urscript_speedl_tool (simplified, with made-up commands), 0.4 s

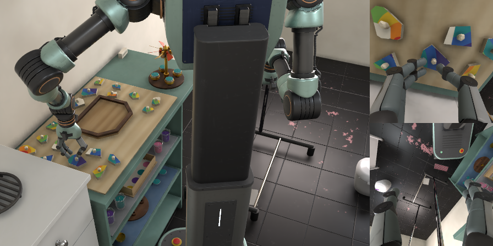R 324 986 1354, 0 100 0, -99 0 -10, 126, tips 0 -75 146, 12 74 147, -12 74 147. L -405 1097 1164, 0 100 1, 99 0 -17, 19, tips 0 18 145, 12 -17 147, -12 -17 147. Base. Camera 1955, 1 63 78, 100 -1 0

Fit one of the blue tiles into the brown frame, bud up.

right: speedl(in_tool([0.000, 0.000, 0.000, 0.00, 0.00, 0.00]), a=5)
right: rq_move(0)
right: set_thumb([0.000, 0.000, 0.000])
right: set_index([0.000, 0.000, 0.000])
right: set_middle([0.000, 0.000, 0.000])
left: speedl(in_tool([-0.005, 0.012, 0.020, 0.00, 0.00, -0.02]), a=5)
left: rq_move(216)
left: set_thumb([0.000, 0.000, 0.000])
left: set_index([0.000, 0.000, 0.000])
left: set_middle([0.000, 0.000, 0.000])
set_base([0.000, 0.000, 0.000])
